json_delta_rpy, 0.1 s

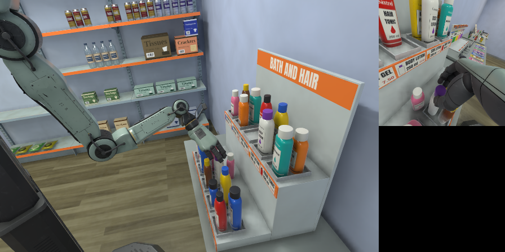R 531 -301 183, 34 -16 -93, -42 -91 0, 37, tips 19 28 149, 31 84 150, 8 84 150, -13 48 79. Base. Camera -33 -722 748, 60 62 -50, 66 -74 -12

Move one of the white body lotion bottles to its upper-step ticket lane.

{"arm": {"position": {"x": 0.1, "y": 0.0, "z": -2.6}, "grip": 0.17, "thumb": {"thumb_x": 0.0, "thumb_y": 2.7, "thumb_z": 0.0}, "middle": {"middle_x": 0.0, "middle_y": -1.2, "middle_z": 0.0}}}
